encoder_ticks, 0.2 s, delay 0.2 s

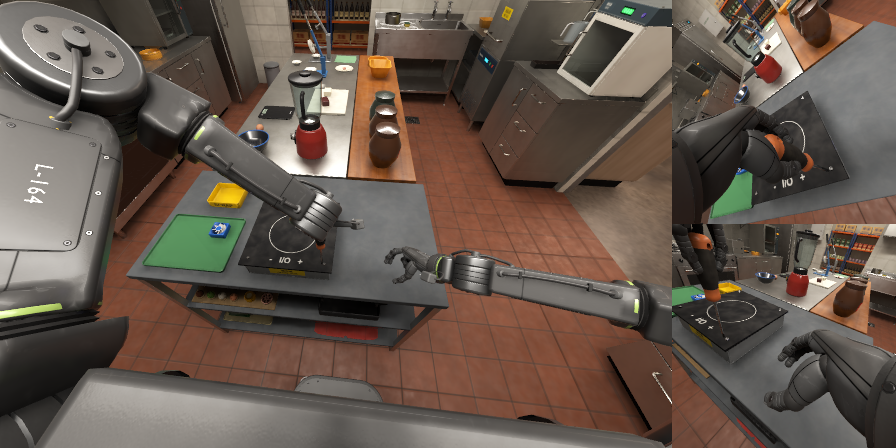R joints 68 63 -106 122 27 -24 89, 418 -117 173, -13 51 -85, 97 25 1, 44, tips 12 11 104, 20 67 105, 5 68 105, -8 34 55, -18 33 50. L joints 117 18 -134 123 58 -66 129, 462 77 258, -2 1 -100, -97 -25 2, 25, tips 13 -19 104, 20 -55 105, 6 -58 105, -9 -36 47, -18 -35 43. Torso joints 917. Base. Head 6 51. Camera 129 6 721, 62 6 -78, 10 -99 0
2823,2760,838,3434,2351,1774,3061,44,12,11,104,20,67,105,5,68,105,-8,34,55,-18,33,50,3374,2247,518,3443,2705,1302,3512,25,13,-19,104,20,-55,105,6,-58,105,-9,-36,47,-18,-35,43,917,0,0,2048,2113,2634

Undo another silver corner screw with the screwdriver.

2824,2762,837,3434,2352,1776,3060,44,12,11,104,20,68,105,5,67,105,-8,34,55,-18,33,50,3311,2497,556,3431,2669,1688,2700,9,14,-39,99,19,-48,103,5,-46,100,-9,-35,47,-18,-35,43,917,0,0,2048,2113,2634
